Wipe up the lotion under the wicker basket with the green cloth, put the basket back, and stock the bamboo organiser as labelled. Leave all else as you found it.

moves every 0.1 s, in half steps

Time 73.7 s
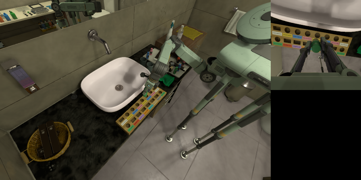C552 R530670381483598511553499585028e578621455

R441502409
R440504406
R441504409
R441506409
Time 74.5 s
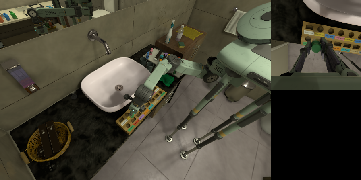C552 R506676341484598511553499585028e569629407

R468556456
R478564472
R486558487
R493544497
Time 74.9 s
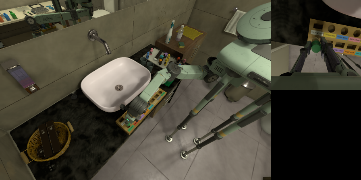C552 R502689334483598511553500585028e569637397

R497522501
hold
hold
hold
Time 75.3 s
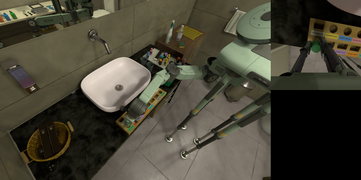C552 R501691334482598511553500585028e568638398

R500500500
hold
hold
R502502501501500498500
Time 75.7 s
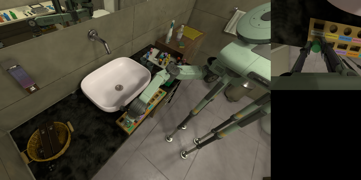C552 R501691334482598511553500585028e568638398

R504506500
R503512499
R500514500
R500518500
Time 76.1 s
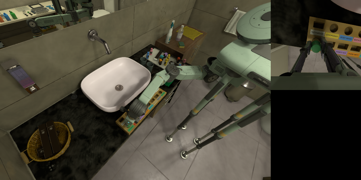C552 R502694334483598511553499585028e568639398

R502520501
R502522501
R500520500
hold
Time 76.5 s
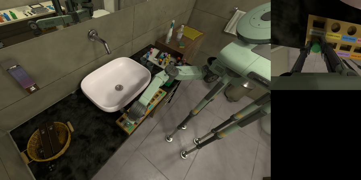C552 R502698334483598511553499585028e567641399

R500502500
hold
hold
R500500500500500500516
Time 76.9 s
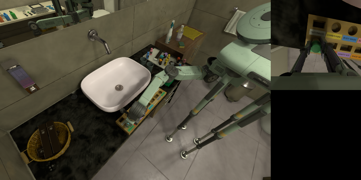C552 R502698334483598511553499585028e567641399

hold
hold
hold
hold
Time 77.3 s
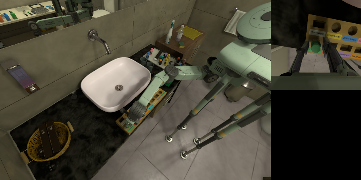C552 R502699334483598511553499585044e567641399

hold
hold
hold
R500484500
